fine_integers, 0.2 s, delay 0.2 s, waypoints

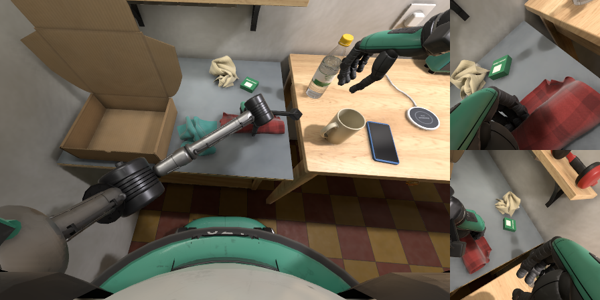R 452 -293 257, 0 0 -100, 88 47 0, 14, tips 15 32 124, 21 61 126, 4 61 126, -13 61 122, -27 64 110. L 511 -107 17, 0 0 -100, -100 9 0, 52, tips 17 -2 124, 21 -70 125, 4 -69 126, -13 -68 122, -28 -64 110. Base. Head 0 55. Camera 129 0 543, 46 0 -89, 0 -100 0
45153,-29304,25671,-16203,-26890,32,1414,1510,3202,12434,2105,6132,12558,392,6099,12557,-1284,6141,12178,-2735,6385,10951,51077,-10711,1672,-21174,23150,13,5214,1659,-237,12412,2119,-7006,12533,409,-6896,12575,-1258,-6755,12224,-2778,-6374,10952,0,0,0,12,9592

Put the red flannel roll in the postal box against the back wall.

45086,-29232,25694,-16050,-27044,-10,1417,1542,3161,12371,2136,6071,12530,407,6153,12571,-1282,6145,12175,-2703,6374,10947,51103,-10728,1950,-21173,23164,15,3771,1579,-2869,12224,2048,-5707,12276,409,-6096,12375,-1202,-6277,12133,-2783,-6367,10954,2,-1,0,12,9588
